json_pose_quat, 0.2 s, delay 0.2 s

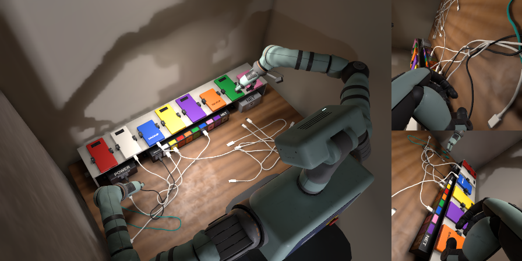R 498 -223 1043, 9 -3 -100, 26 97 0, 10, tips 15 24 90, 14 55 91, 5 37 63. L 438 353 878, 34 1 -94, -2 100 0, 10, tips 15 -24 91, 14 -56 91, 6 -37 62. Base. Camera -86 446 2074, 44 -32 -84, -56 -83 2
{"right": {"position": [0.498, -0.223, 1.043], "rotation": [0.045, 0.130, 0.990, -0.007], "gripper": 0.010, "thumb": [0.015, 0.024, 0.090], "index": [0.014, 0.055, 0.091], "middle": [0.005, 0.037, 0.063]}, "left": {"position": [0.438, 0.353, 0.878], "rotation": [0.170, -0.010, 0.985, 0.001], "gripper": 0.010, "thumb": [0.015, -0.024, 0.091], "index": [0.014, -0.056, 0.091], "middle": [0.006, -0.037, 0.062]}, "base": [0.000, 0.000, 0.000]}

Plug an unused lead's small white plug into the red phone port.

{"right": {"thumb": [0.014, 0.024, 0.090], "index": [0.014, 0.056, 0.091], "middle": [0.005, 0.037, 0.064]}, "left": {"position": [0.463, 0.375, 0.871], "rotation": [0.155, 0.019, 0.988, -0.001], "thumb": [0.015, -0.023, 0.091], "index": [0.015, -0.056, 0.091]}}
